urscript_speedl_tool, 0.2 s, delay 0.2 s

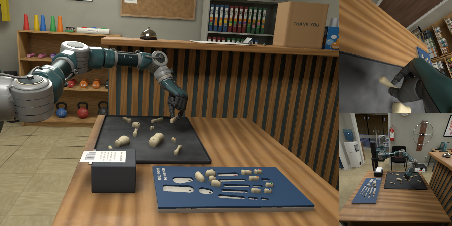R 41 329 1214, -9 98 -18, 91 1 -42, 0, tips 15 37 125, 16 58 126, 6 44 67, -10 41 60, -21 41 54. Base. Camera 413, 1 26 97, 100 -6 0

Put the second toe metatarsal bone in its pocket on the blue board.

speedl(in_tool([-0.132, 0.204, 0.021, -0.25, 0.02, -1.23]), a=5)
rq_move(254)
set_thumb([0.000, 0.000, 0.000])
set_index([0.000, 0.000, 0.000])
set_middle([0.000, 0.000, 0.000])
set_ring([0.000, 0.000, 0.000])
set_little([0.000, 0.000, 0.000])
set_base([0.000, 0.000, 0.00])
